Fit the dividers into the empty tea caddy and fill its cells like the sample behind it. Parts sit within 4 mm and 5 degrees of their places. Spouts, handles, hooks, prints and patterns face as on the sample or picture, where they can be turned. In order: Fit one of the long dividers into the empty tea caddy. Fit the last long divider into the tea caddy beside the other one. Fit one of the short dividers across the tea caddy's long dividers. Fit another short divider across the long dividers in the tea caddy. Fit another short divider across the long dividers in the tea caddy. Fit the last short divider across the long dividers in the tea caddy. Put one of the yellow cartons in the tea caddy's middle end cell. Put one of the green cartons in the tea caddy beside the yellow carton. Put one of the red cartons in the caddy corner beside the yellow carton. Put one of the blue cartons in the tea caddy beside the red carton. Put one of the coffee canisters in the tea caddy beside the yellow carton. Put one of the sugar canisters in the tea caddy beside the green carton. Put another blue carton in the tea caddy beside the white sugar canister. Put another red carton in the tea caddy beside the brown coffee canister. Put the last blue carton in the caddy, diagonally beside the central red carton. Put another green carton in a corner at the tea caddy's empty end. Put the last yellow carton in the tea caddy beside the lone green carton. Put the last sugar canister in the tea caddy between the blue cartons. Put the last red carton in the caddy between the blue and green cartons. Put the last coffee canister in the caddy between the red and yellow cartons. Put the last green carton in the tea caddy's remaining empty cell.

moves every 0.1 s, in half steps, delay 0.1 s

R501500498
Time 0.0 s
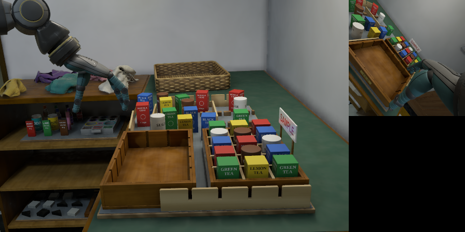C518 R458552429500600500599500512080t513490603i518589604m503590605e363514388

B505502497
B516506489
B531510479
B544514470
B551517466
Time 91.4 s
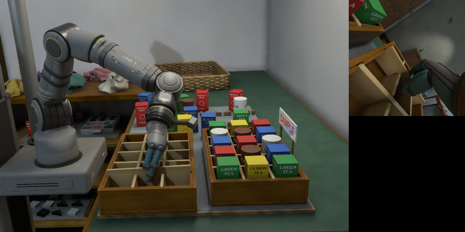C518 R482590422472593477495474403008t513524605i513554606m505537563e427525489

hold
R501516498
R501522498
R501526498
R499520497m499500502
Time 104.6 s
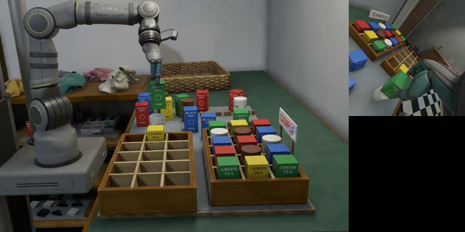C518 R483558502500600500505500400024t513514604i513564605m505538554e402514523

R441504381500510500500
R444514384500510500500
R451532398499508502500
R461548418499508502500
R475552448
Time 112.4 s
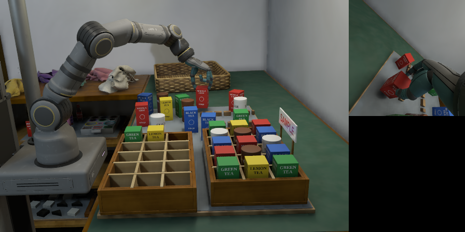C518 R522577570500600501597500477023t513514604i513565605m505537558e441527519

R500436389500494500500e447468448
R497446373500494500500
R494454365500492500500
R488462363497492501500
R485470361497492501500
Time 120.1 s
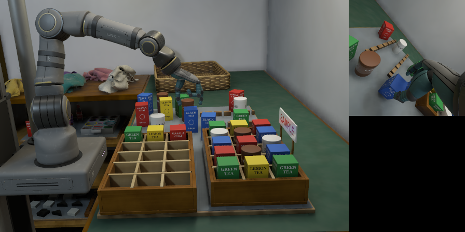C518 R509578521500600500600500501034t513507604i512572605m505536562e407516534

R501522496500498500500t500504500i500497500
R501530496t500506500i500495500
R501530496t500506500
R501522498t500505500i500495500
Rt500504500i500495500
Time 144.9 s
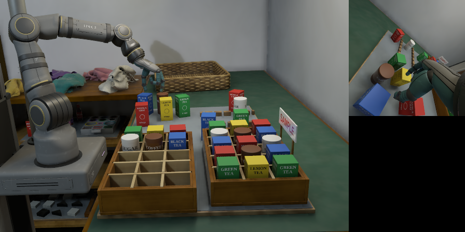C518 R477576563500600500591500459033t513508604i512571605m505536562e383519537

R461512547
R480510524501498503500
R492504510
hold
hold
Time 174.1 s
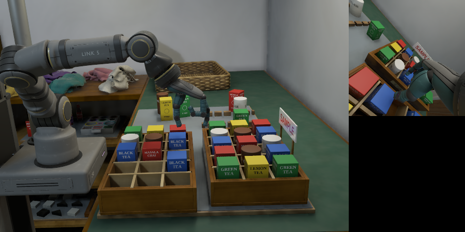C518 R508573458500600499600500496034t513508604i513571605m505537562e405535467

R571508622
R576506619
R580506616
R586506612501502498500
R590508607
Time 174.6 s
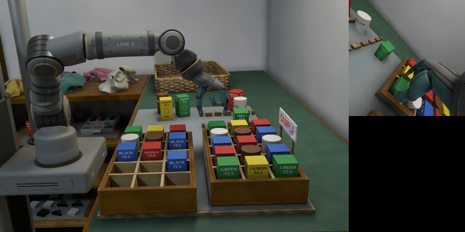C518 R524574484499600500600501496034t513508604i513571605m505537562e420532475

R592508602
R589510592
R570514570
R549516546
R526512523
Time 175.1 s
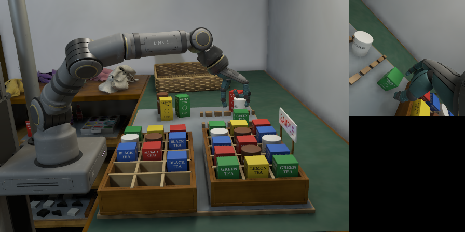C518 R543576505500600500600500495034t513508604i513571605m505537562e441536486

hold
hold
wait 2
R500500500
R500506500
R498518499
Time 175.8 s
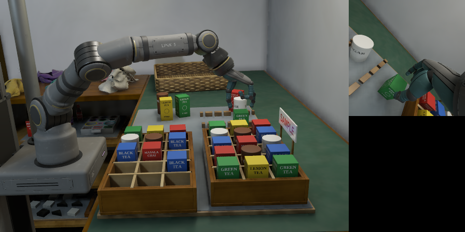C518 R546578508500600500600500495034t513508604i513571605m505537562e444538488

R497528497500502500500t500505500i500495500
R497532497
R498526499t500505500i500495500
Rt500504500i500495500
R500506500t500504500i500495500
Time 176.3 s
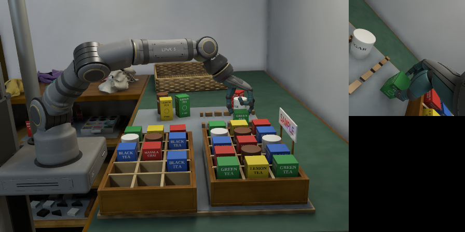C518 R546583507500600500600500494027t513512604i513567605m505537562e443538487

Rt499500500i500499500
Rt500503500i500497500
Rt500507499i501494499m500500497
R500492500
R500478500t501508499i501492499
R493454491m500500497
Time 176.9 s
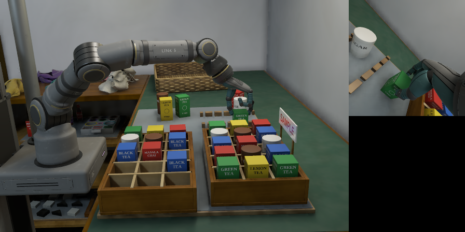C518 R546583508500600500600500494024t513514604i513564605m505537559e443538487

R481430476
R464416454t500507499m500500497
R445414432
R432422416m500500498
R424432409
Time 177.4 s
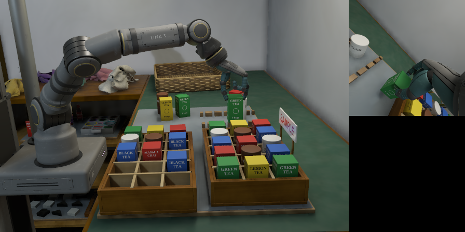C518 R539568499501600500600499494024t513514604i513564605m505537556e438534485

R419442403
R416452399
R415464397501498503500
R413474396
R414486394e423508462
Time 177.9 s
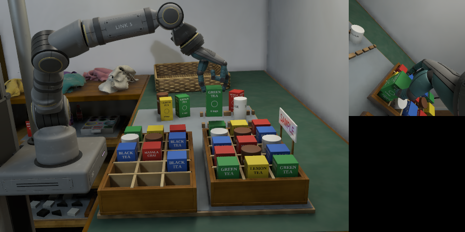C518 R521557478500600500600500495024t513514604i513564605m505537555e420529478

R412496394e423514462
R412502394500498500500e424520464
R412506394e429524468
R412510394
R412512394
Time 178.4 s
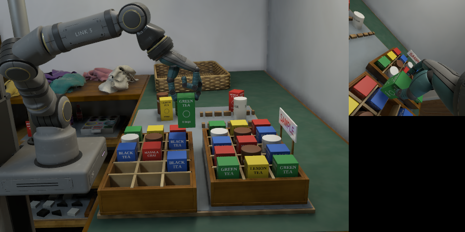C518 R502557456501600500600499496024t513514604i513564605m505537555e403532470

R412514394
R412516394
R412518394499498502500
R414520394
R416524399
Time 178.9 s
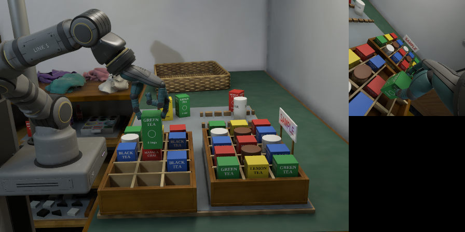C518 R482560433500600500600500497024t513514604i513564605m505537555e391539465

R421530403
R435534419
R455536444
R475530469
hold
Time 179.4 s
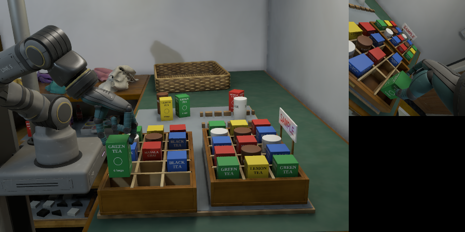C518 R467567416500600500600500497024t513514604i513564605m505537555e386545462

R499506497
hold
hold
Rt501507499i500493499m500501499
R504504501
R506512502498500499500
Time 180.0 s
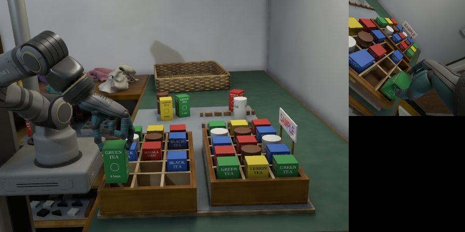C518 R466568415500600500600500497024t513514604i513564605m505537555e385546462

R506528502e490516494
R504542501
R502550501
R502552501
R502546501
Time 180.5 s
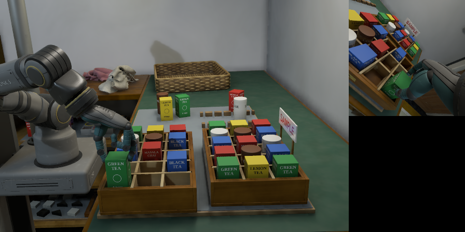C518 R467576415500600500600500497024t513514604i512564605m505538554e383549461

R502536501
R502522501t500503500i500496500
Rt499500500i500499500
Rt500499500i500501500
Rt500499500i500502500
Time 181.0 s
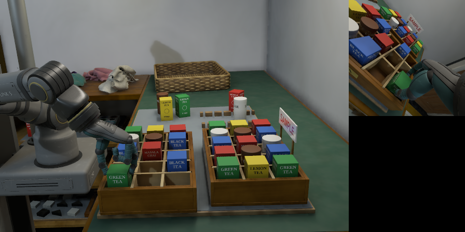C518 R467582415500600499600500497026t513513604i512565605m505538554e381551460

Rt500498500i500502500
Rt500497500i500503500
Rt500496500i500504500m500499503
Rm500499505
Ri501503500m500499506
Rm500500505
hold
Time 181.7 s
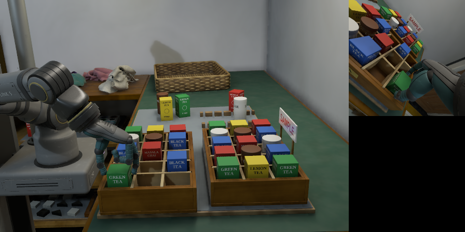C518 R467582415500600499600500497032t513508604i512570605m505537559e381551460

Rm500500502
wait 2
R501486503
R502472511500498500500t500501500i500499500
R505456536
R510450564
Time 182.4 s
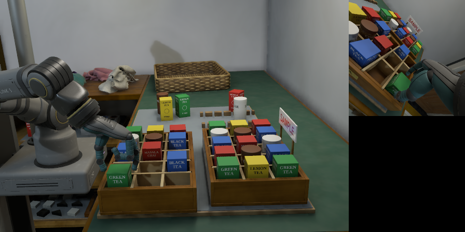C518 R467579416500600499600500497033t513508604i513570605m505537562e381551461

R515458596500498500500
R519474619500496500500
R520490632e466472534
R519498636502496501500e470476533
R519502636502496501500e475476531
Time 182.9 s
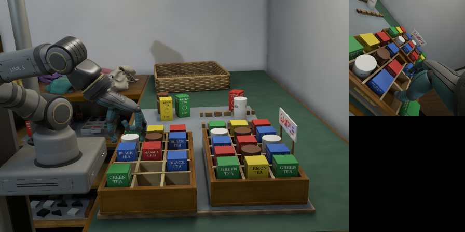C518 R471573438500600499600500499032t513509604i513570605m505537562e376543467

R519504636502496501500e483474532
R521504635e489472530
R521504635500496500500e496472528
R519502634e502472529
R519502636502496501500
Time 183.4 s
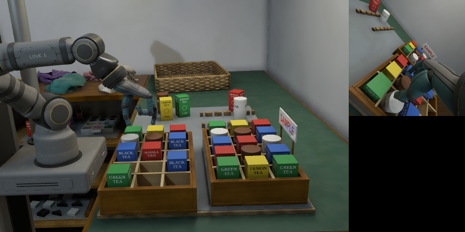C518 R475573467500600499600500502032t513509604i513570605m505537562e372538474

R519502636502496501500
R521504635502496501500
R519504634502496501500e527466525
R519504634502494501500
R519502634
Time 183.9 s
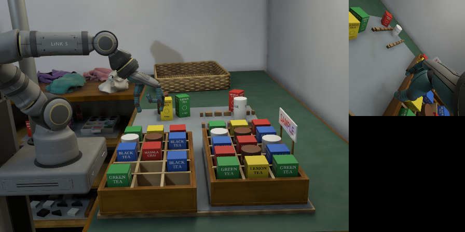C518 R480574496500600499600500504032t513509604i513570605m505537562e376530481

R519502634
R521504636503496499500
R519504636e551462545
R519504634503496499500e556464549
R519504634500496500500e558466556
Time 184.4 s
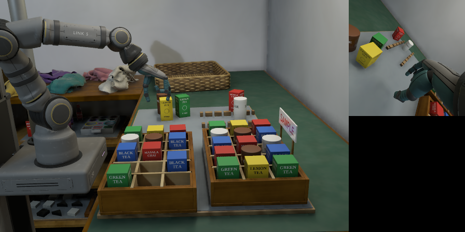C518 R484575526500600500600500507032t513509604i513570605m505537562e385521490

R519506629500496500500
R518508620502496501500
R514510593503496499500
R511512562
R506510530
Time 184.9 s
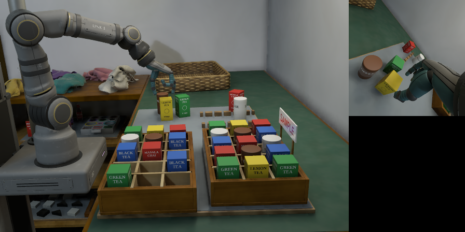C518 R488576551500600500600500510032t513509604i513570605m505537562e397515503

hold
R501500503
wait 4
R501500496
hold
R501500496
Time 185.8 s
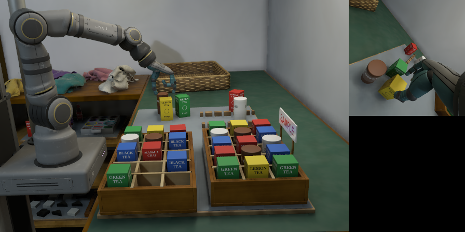C518 R488577554500600500599500510032t513509604i513570605m505537562e399514506

hold
hold
R501510498
R501522496
R501532496
R503532497
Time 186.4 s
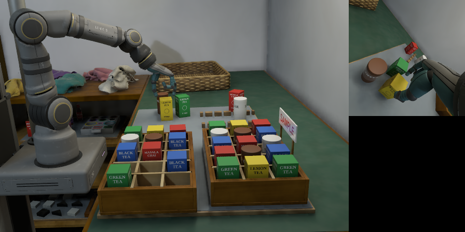C518 R488579553500600500600500510032t513509604i513570605m505537562e399514506

R503522499
hold
R501502498
R501500498t500503500i500497500
Rt500505500i500495500
hold
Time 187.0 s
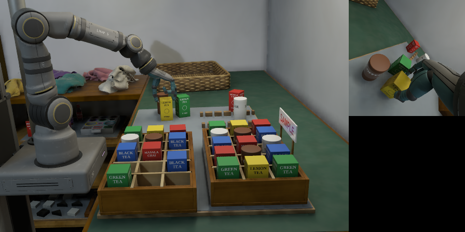C518 R489583553500600500600500510031t513509604i513569605m505537562e399514507

Rt500504500i500495500
Rt500504500i500495500
Rt500501500i500498500
Rt500505499i500495499m500500499
Rt500507499i500494499m500500497
Rt500508499i500493499
Ri501493499m500500497
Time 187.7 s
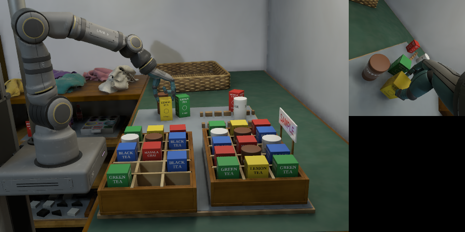C518 R489583553500600500600500510024t513513604i512564605m505537560e399514507

Rm500500497
hold
Rm500500497
hold
R501498498
R501484498
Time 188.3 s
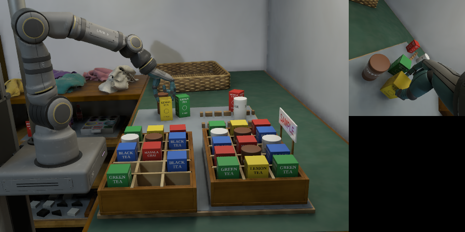C518 R489583553500600500600500510024t513514604i513564605m505537555e399514507

R502468494
R501450475
R498442448499502502500
R497442413
R496450387499504502500e460520436
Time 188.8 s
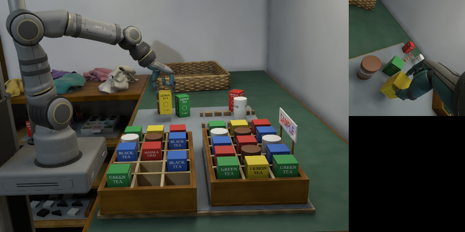C518 R488575548500600500600500509024t513514604i513564605m505537555e397515503

R496458370500504500500e457526432
R497464364500504500500e458530437
R495468361e461530446
R495470361500504500500e465530452
R495470361e469528458
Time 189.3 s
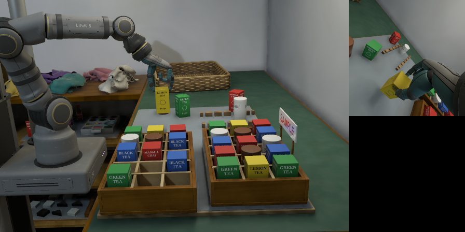C518 R487566520500600500600500507024t513514604i513564605m505537555e388520490

R495472361497504501500e476526463
R495474361497504501500e482524468
R495476361e488524470
R497476362500504500500e494522472
R497478362500504500500e502520473
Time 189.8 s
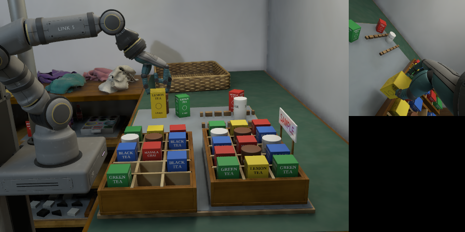C518 R485560490500600500600500505024t513514604i513564605m505537555e383526482

R497478362500506500500e507518471
R496482359e514518469
R496488359497504501500e519520467
R496498359497504501500e524524464
R495506361
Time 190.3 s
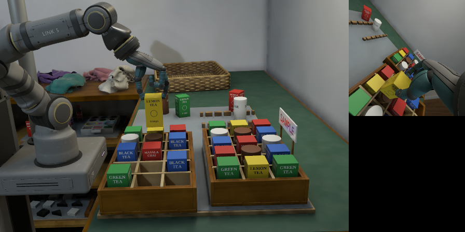C518 R484556460500600501600500502024t513514604i513564605m505537555e384531475

R495514361498504499500
R495522361500504500500
R497528364500506500500
R496534370
R496538381498504499500
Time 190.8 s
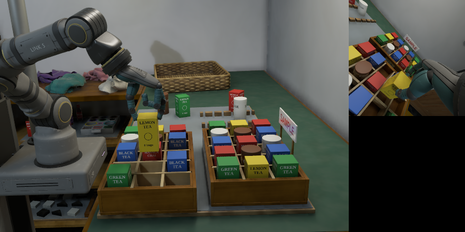C518 R482560430500600501600500499024t513514604i513564605m505537555e392538466

R498538409
R499536442
R500522472
hold
hold
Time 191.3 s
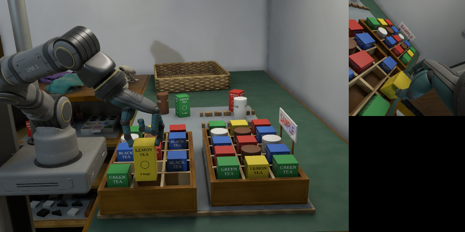C518 R481567414500600500600500498024t513514604i513564605m505537555e399544460

R502500501
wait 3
R501498503
R500498504
Rt501508499m500501499
R501500503
hold
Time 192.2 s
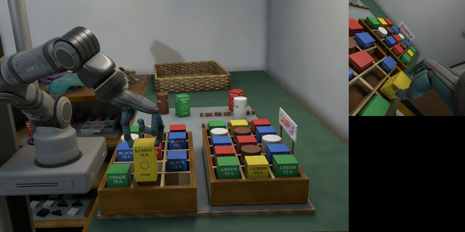C518 R481567414500600500600500497024t513514604i513564605m505537555e398544460

hold
R504510500
R505520498501500503500
R505536498
R504548500
R502554501
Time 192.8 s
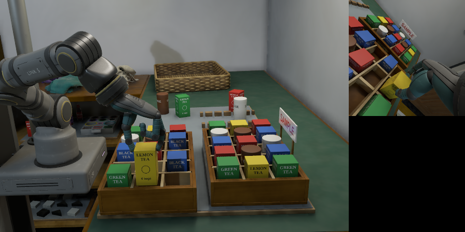C518 R482570414499600500600501497024t513514604i513564605m505538554e398545460

R500552500
R500542500
R500530500t501505500i500495500
R502516501t500502500i500498500
R502508501t500499500i500501500
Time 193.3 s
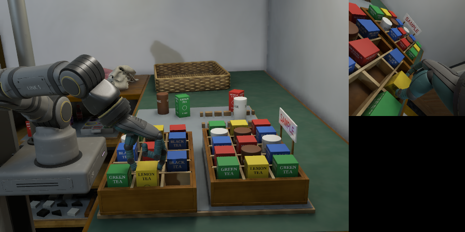C518 R482580414499600501600501497024t513514604i513564605m505538554e395548458

R502502501t500499500i500501500
Rt500498500i500502500
Rt500498500i500502500
Rt500498500
Ri500502500m500500501
Rm500499504
Rm500499505
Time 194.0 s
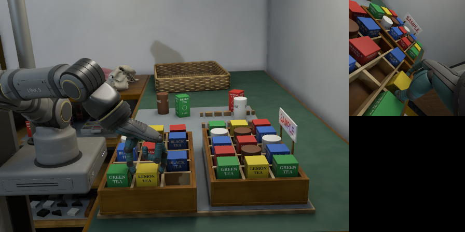C518 R482581414499600501600501497029t513510605i513567605m505538554e395548458

Rm500499506
hold
Rm500500503
hold
hold
R502492501e499496497
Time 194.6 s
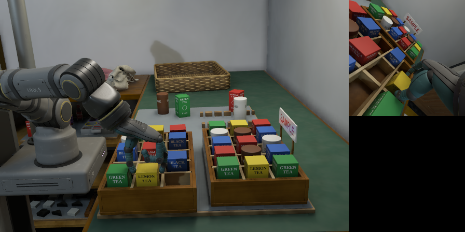C518 R482581414499600501600501497029t513510605i513568605m505536562e395548458

R502478501e499482497
R502460501e498464499
R500444500e499450502
R500436500e501444503
R502436501e501444503
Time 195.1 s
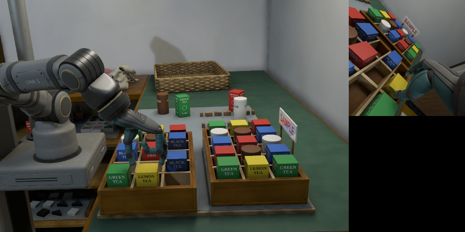C518 R482576414499600501600501497029t513510605i513568605m505537562e395543458

R502442501e500446500
R502446501e500444500
R500444500e500444500
R500444500e499444502
R502446501e500446500
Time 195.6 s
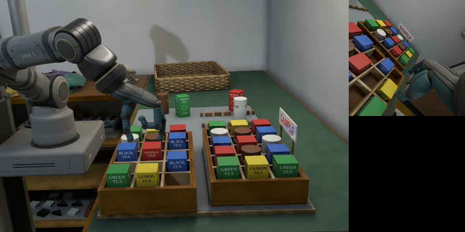C518 R482563414499600501600501497029t513510605i513568605m505537562e395531458

R502452501e498448499
R502464501e494454498
hold
R502492501
hold
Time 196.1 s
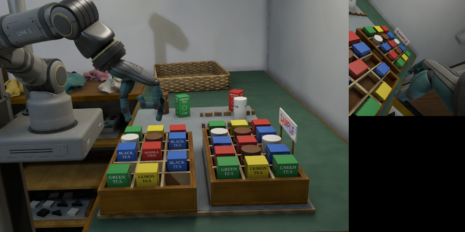C518 R482554414499600501600501497029t513510605i513568605m505537562e395521458

hold
R508500514t500496500i500505500
R516502530500496500500
R533508560500492500500
R546512586500486500500
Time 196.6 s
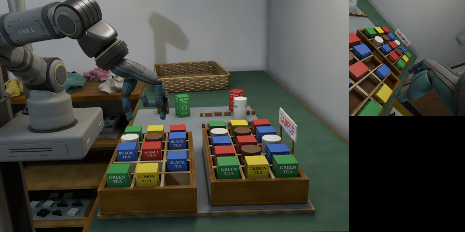C518 R483554417499600501600501499034t513507605i513572605m505537562e395520458

R557518608500484500500
R562520618500482500500
R565520621500482500500
R565518621501482498500
R565518621501482498500
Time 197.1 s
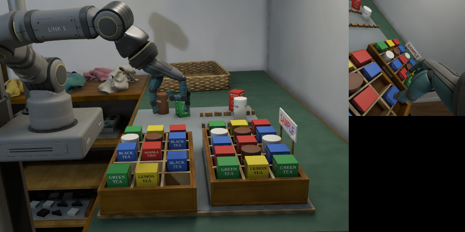C518 R496558440499600500599501511035t513507605i513573605m505537562e397517460

R564520623501482498500
R564520623500482500500
R565520621500482500500e558496510
R565520621500482500500
R565520621501482498500
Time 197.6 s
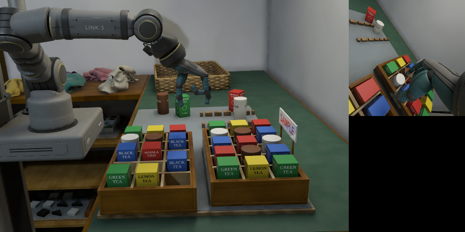C518 R510562466499600500597501524035t513507605i513573605m505537562e407514462

R565520621501482498500
R565520621500482500500
R565520621500482500500
R565518621500482500500
R565518621501482498500
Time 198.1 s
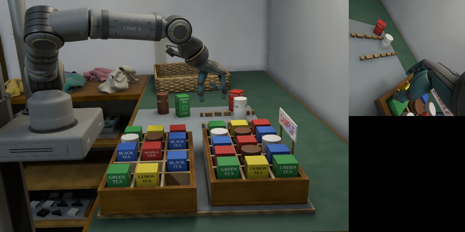C518 R525567492499600500593501537035t513506605i513573605m505537562e423514466

R563520621501482498500
R563520621501482498500
R563520621500482500500
R565520621500482500500
R563522621500484500500
